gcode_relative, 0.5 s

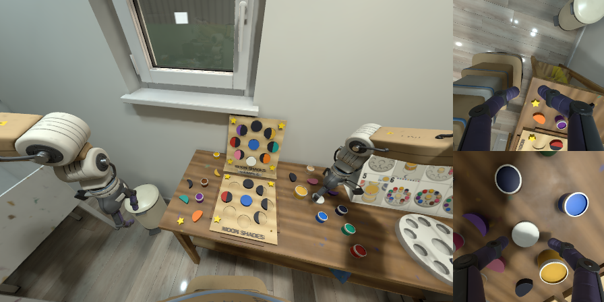R 440 -398 47, -1 1 -100, -55 84 1, 57, tips 0 -37 146, 0 37 147. L 309 300 147, 0 0 -100, 99 13 0, 27, tips 0 22 146, 0 -21 147. Base. Camera 101 0 622, 72 1 -69, 1 -100 0

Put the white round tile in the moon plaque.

T1 G91 G1 X2.7 Y-2.7 Z0.7 A0.1 B0.0 C0.6 S57.8
T2 G91 G1 X0.0 Y0.0 Z0.0 A0.0 B0.0 C0.0 S26.8
